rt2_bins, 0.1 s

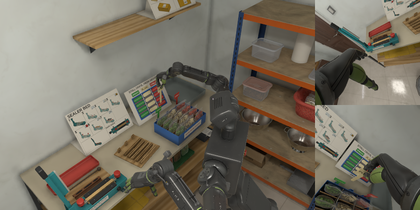R 535 -447 327, 13 -5 -99, 94 -32 14, 0, tips 15 41 124, 25 52 125, 5 53 125, -9 38 58, -21 39 53. L 308 359 344, 0 0 -100, -100 0 0, 96, tips 15 12 123, 21 -106 124, 4 -106 125, -13 -107 122, -28 -104 102. Base. Camera -59 1019 1361, 31 -74 -60, -93 -37 -4

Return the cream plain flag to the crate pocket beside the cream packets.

0 123 119 114 128 128 127 255 128 128 128 128 128 128 128 128 128 128 128 128 128 128 128 128 128 128 128 128 128 0 128 128 128 128 128 128 128 128 128 128 128 128 128 128 128 128 128 128
